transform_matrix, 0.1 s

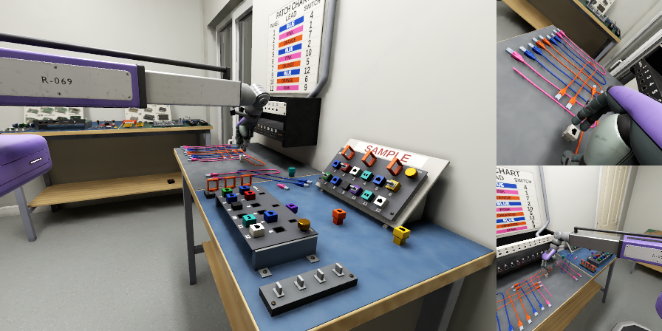R 690 432 78, -1 0 -100, -11 99 0, 36, tips 15 22 122, 23 73 123, 7 73 123, -9 31 78, -18 33 70. Base. Camera 488 -483 285, 23 93 -29, 97 -24 2
matrix: -0.994 -0.111 -0.008 0.690 -0.111 0.994 -0.002 0.432 0.008 -0.002 -1.000 0.078; gripper: 0.036; thumb: 0.015 0.022 0.122; index: 0.023 0.073 0.123; middle: 0.007 0.073 0.123; ring: -0.009 0.031 0.078; little: -0.018 0.033 0.070
base: 0.000 0.000 0.000

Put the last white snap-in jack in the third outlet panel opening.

matrix: -0.995 -0.104 -0.006 0.696 -0.104 0.995 0.003 0.465 0.006 0.004 -1.000 0.058; ring: -0.009 0.031 0.077
